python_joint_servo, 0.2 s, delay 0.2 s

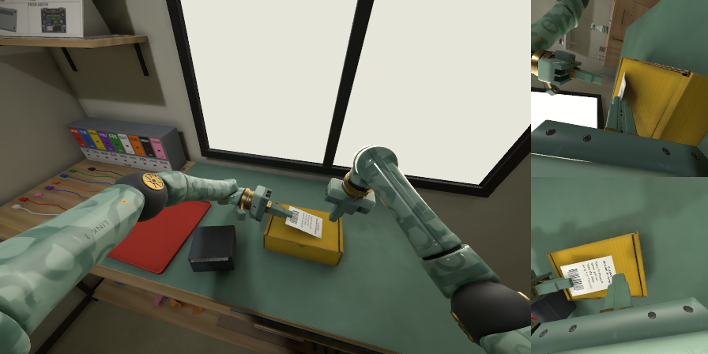R joints 62 9 -40 73 92 -127 85, 582 -78 132, 7 20 -98, -1 -98 -21, 0. L joints 85 17 -133 43 -127 -80 165, 582 53 104, -3 -97 -23, 0 23 -97, 0. Torso joints 314. Base. Head 14 38. Camera 159 21 582, 76 19 -62, 24 -97 0
right.servo_j([1.089, 0.157, -0.696, 1.276, 1.598, -2.213, 1.490])
right.gripper.move(0.000)
left.servo_j([1.489, 0.293, -2.321, 0.751, -2.212, -1.390, 2.884])
left.gripper.move(0.000)
torso.move(0.314)
base.move(0.000, 0.000, 0.000)
head.move(0.245, 0.664)

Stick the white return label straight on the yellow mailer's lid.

right.servo_j([1.061, 0.093, -0.704, 1.237, 1.506, -2.155, 1.464])
left.servo_j([1.432, 0.269, -2.305, 0.656, -2.197, -1.456, 2.916])
